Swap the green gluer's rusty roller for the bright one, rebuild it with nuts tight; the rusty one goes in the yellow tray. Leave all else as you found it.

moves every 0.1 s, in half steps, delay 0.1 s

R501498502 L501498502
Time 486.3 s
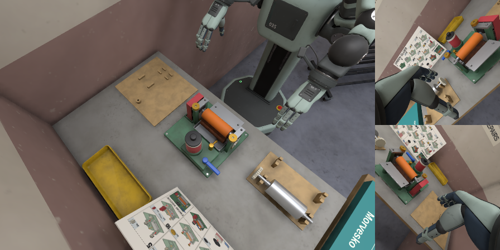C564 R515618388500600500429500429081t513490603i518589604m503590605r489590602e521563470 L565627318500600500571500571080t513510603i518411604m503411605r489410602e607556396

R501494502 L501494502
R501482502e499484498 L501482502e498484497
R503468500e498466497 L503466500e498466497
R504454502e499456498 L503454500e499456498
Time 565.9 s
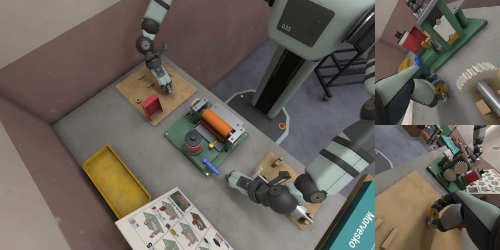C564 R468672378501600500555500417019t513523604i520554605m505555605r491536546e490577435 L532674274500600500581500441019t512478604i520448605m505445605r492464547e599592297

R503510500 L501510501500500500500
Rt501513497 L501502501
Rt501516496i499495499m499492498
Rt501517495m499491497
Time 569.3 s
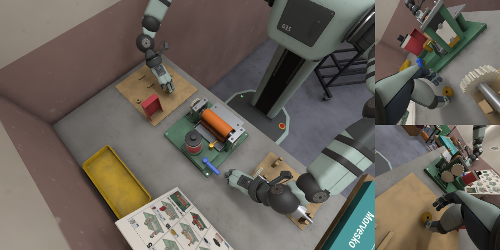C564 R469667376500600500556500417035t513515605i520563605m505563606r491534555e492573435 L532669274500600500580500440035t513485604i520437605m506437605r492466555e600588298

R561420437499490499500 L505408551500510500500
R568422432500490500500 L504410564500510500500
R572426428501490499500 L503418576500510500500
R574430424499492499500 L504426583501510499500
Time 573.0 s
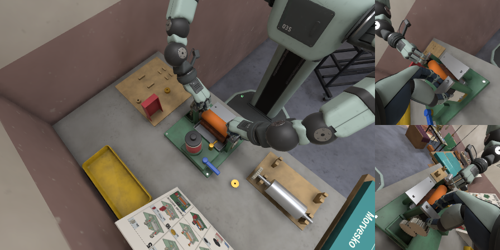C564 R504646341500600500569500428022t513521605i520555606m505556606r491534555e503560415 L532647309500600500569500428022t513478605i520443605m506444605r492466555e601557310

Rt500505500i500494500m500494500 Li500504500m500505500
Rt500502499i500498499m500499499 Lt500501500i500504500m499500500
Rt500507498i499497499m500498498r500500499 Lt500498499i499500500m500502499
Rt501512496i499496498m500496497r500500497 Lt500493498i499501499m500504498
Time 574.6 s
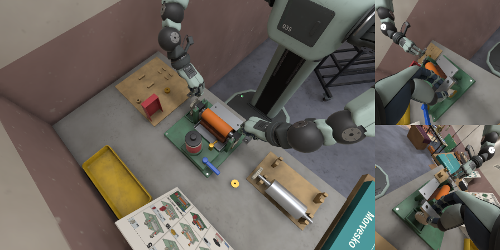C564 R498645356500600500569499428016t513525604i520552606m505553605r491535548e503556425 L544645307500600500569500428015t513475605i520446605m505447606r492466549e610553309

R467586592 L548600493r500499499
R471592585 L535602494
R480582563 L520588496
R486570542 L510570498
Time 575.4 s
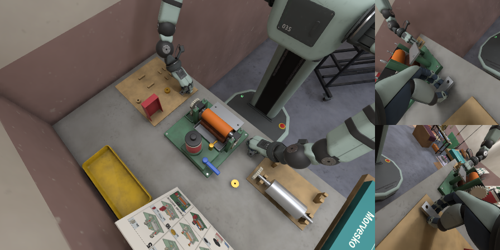C564 R490675378500600500569500427015t513524604i520552606m505553605r491536547e493571432 L554677305501600500569500428015t513475605i520446605m505447606r492464547e605570300

hold
R500504500 L501504501500500500500
hold
hold
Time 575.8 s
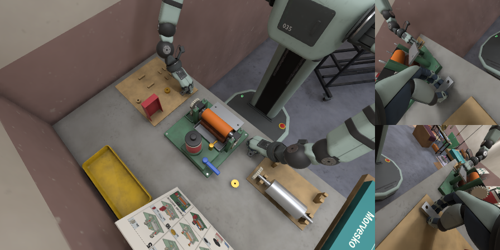C564 R490675378500600499569499427015t513524604i520552605m505552605r491536547e493572432 L554677305500600500569500428015t513475605i520446605m505447606r492464547e605571300

R500500500 L500500500
hold
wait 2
R501498501 L501498501500500500500
hold
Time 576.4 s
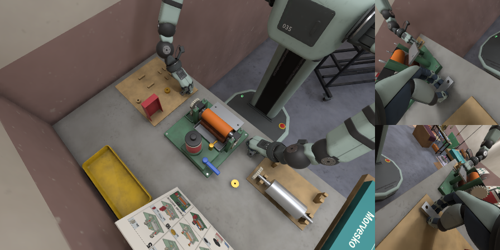C564 R490675378500600500569500427015t513524604i520552605m505552605r491536547e493572432 L554677305500600500569500428015t513475605i520446605m505447605r492464547e605571300

hold
hold
hold
Rt501506499i499497499m500497499 Lt500494499i499502499m500503499
Rt500499500i500499500m500499500 Lt501500500i500501500m500501500
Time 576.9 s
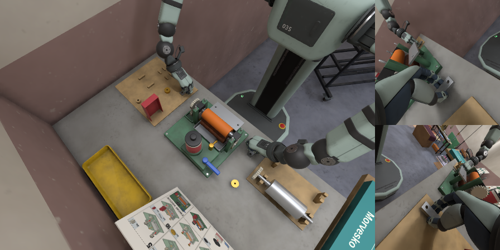C564 R490675378500600500569500427016t513524604i520552605m505552605r491536547e493571432 L554677305500600500569500428015t513475605i520446605m505447606r492464547e605571300

Ri500501500m500501500 Lt500501500i500499500m500499500
hold
Rt500500499i500502500m500502500 Lt500501500i500499500m500499500
Rt500499500i500502500 Li500498500m500499500
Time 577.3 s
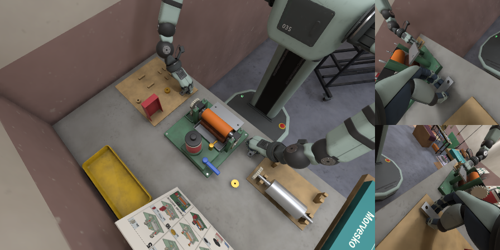C564 R489675378500600500569500427019t512522605i520553605m505553606r491536547e493571432 L554677305500600500569500428019t513477605i520445605m505446606r492464547e605571300

Rt500495500i500506500m500505500 Lt500505500i500495500m500495500
Rt500496500i500508500m500505500r500499504 Lt500505499r500501504
Rt500498500i500505500r500498505 Lt500503500r500502505
Rr501498506 Li500499500r500502506
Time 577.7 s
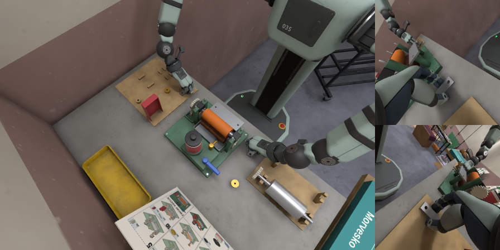C564 R490675378500600500569500427027t512519604i520558605m505558606r491536547e493571432 L554677305500600500569500428026t513480605i520441605m506442606r492465548e605571300

Rt500501500r500499505 Lm500499499r500501505
hold
Rr500500502
R501496501 L503498500
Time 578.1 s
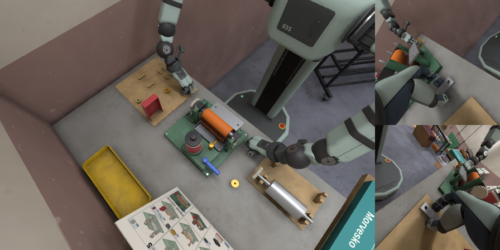C564 R490675378500600500569500427028t512519604i520560605m505559606r491534555e493571432 L554677305500600500569500428028t513481605i520440605m506440605r492467555e605571300

R501490501r500500501 L503490500
R501480501 L503480500
R505464494 L501464501r500500501
R509444481 L500448503
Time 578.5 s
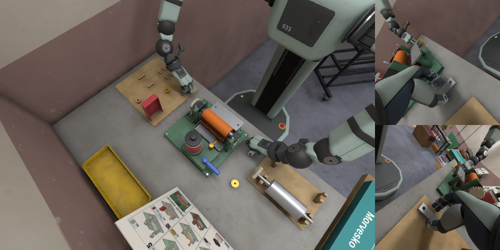C564 R489672378500600500569500427028t512519604i520560605m505559606r491534555e493570432 L554674305500600500569500428028t513481605i520440605m506440605r492467555e606569301

R518426460 L494428503
R527412435 L485408505
R535408418 L468398508
R536410408 L452398510
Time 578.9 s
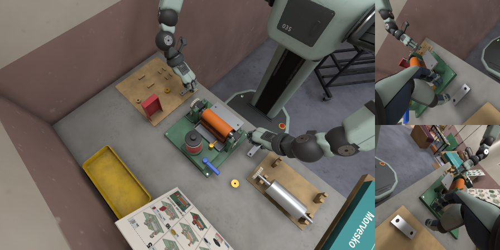C564 R494655367500600500569500428028t512519604i520560605m505559606r491534555e498561431 L551657306500600500569500428028t513481605i520440605m506440605r492467556e610559305

R538418404 L440408512
R538430407 L430428514
R532456421 L437458512
R525486444499500499500 L452486510
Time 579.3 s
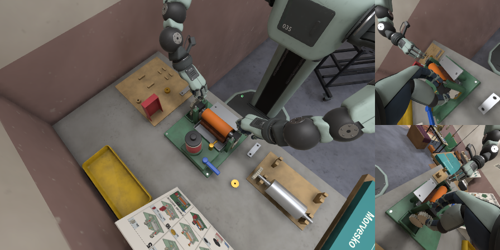C564 R501639347499600501569501428028t512519604i520560605m505559606r491534555e504555422 L537640308500600500569500428028t513481605i520440605m506440605r492467556e608552311

R516508468 L473506508
R508514488 L489514506
R503512500 L500512503
R502506504 L503506503
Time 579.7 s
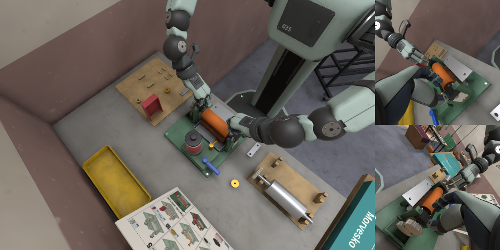C564 R504640341500600500569500427028t512519604i520560605m505559606r491534555e505557416 L532641309500600500569500428028t513481605i520440605m506440605r492467556e604554311

R500502503
hold
L501500501
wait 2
R503512500i500499500m500499500 L503512500t500497499i500501500
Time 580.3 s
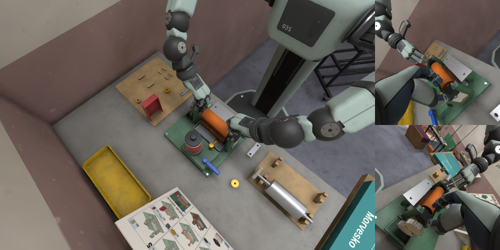C564 R504641341500600500569500427028t512519604i520560605m505559606r491534555e505557416 L532642309500600500569500428028t513481605i520440605m506440605r492467556e603555311

R503528500t500505499i500497499m500497499r500500499 L503528497t500499500m500501501
R500534500t500501500i500498500m500498500r501500500 L503534497m500501500
R500530500t500502500m500498500r501500500 L500530500
R503518503t501505499i499498500m500497499r500500499 L500518503m500501500
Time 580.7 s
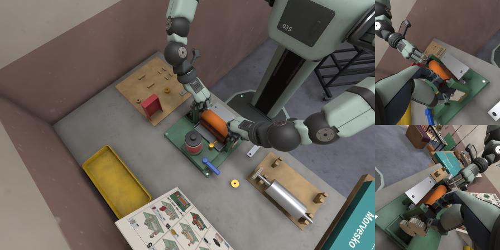C564 R503647341500600500569500427024t512521604i520558605m505557605r492534555e504560414 L532648308500600500569500428026t513480605i520441605m506441605r492467556e601558309

Rt500498500i500501500m500499499r499500500 L503504503
Rt500498501i500501500m500502500
R503502503m500503501r500500501
L501500501
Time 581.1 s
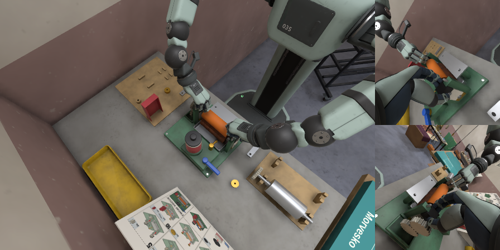C564 R504648341500600500569500427021t513523604i520557605m505555604r491534555e503561413 L532649308500600500569500428026t513480605i520441605m505442605r492467556e601559309

Rt500497501
Rm500504502 Lm500499500
Rt500496501
L500502500
hold
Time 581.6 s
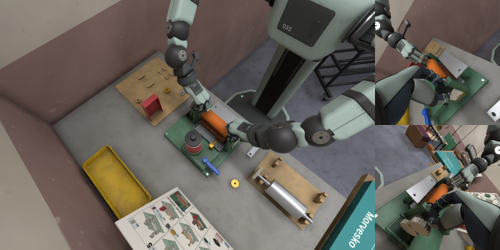C564 R504648341500600500569500427021t512523605i520557605m505556605r492534556e503561413 L532649308500600500569500428026t513480605i520441605m505442605r492467556e601559309

Rt500495500m500505501 L501500501
Ri500501501
Rt500499500i500498500m500501500 Lt500495500i500504500m500502501
Ri500496500 Lt500494500i500505500m500504501
Ri500495500 Lt500494500i500505500m500505500
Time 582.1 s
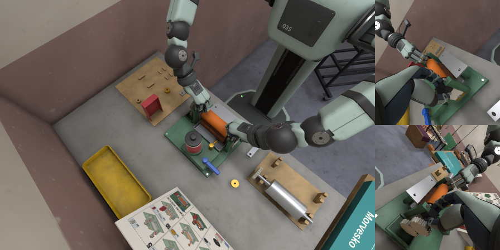C564 R504648341500600500569500427021t512523604i520557605m505556605r492534556e503561413 L532649308500600500569500428025t513479605i520442605m505442605r492467556e601559309

Ri500497500 L501500501t500494500i499500500m500499500
Rt501506499i500498499m500498500r500500499 Lt500495498i499503499m500503498
Rt501512497i499495498m500496499r500500498 Lt500489496i499506498m500506497r500500498
Rt502517495i499493498m500494498r500500497 Lt501484494i499510497m499510497
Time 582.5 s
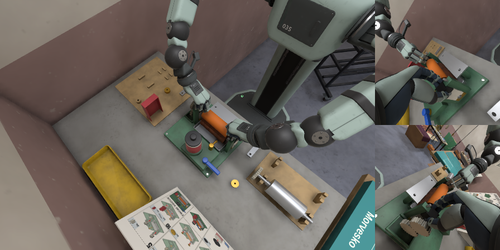C564 R504648341500600500569500427019t512523604i520554605m505555605r492534555e503561413 L532649308500600500569500428019t513475605i520443606m505443605r492467556e601559309

Ri499493498m500494498 Lt501483494i499510497r500500497
R503496503t502516495i499492498m500493498r500500498 L501494501
R503488503r500500498 L501486501r500500498
R503474503r500500498 L501472501r500500498
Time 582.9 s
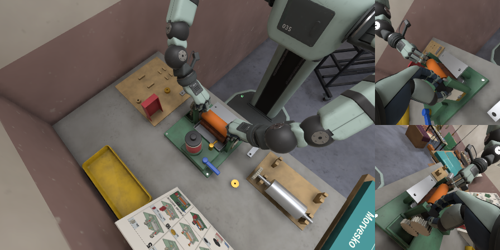C564 R504648341500600500569500427017t512525604i520554605m505555605r492534552e504560414 L532649308500600500569500428017t513474604i520445605m505445606r492466553e601558310

R504456501 L504456501r500500498
R499444507r500500498 L508444497
R488440516 L514438488r500500498
R470464532e493492534 L520456475
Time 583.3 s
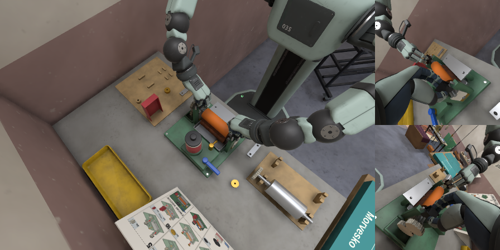C564 R503640341500600500569500428017t513525604i520554605m505555605r492534550e505557416 L533641308500600500569500428017t513474604i520445605m505445606r492466551e604554311

R450504554r500501498 L530494459
R437544567 L534540452r500499498
R432574573 L532582454
R435590570501500501500 L527606465
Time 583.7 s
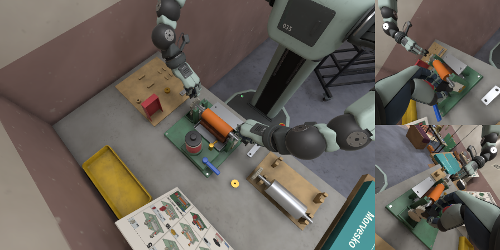C564 R494640351500600500569500427017t513525604i520554605m505555605r492535548e502557424 L538639300500600500569500428017t513474604i520445605m505445606r492466549e608555308

R442598566r500501499 L520614475
R454594555 L512606487r500499499
R468584541 L508590494e481568477
R483564525 L504566498
